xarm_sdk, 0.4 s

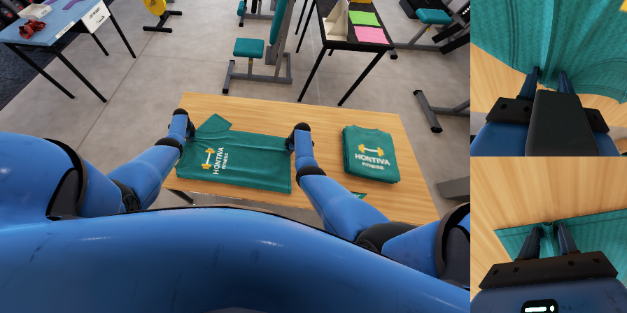R 595 -252 15, 0 0 -100, -100 -1 0, 37. L 593 373 15, 0 0 -100, -100 0 0, 40. Base. Camera 89 9 885, 43 6 -90, 15 -99 0
right.set_servo_cartesian([595.1, -251.9, 14.8, -179.9, 0.1, -89.6])
right.set_gripper_position(333)
left.set_servo_cartesian([593.0, 373.1, 14.6, -179.9, -0.1, -90.0])
left.set_gripper_position(366)
base.move(0.0, 0.0, 0.0)

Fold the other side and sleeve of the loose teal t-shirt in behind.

right.set_servo_cartesian([594.6, -252.0, 11.4, -180.0, 0.2, -89.6])
right.set_gripper_position(360)
left.set_servo_cartesian([593.2, 373.0, 12.2, -179.9, 0.0, -90.0])
left.set_gripper_position(365)
base.move(0.2, 0.1, 0.0)
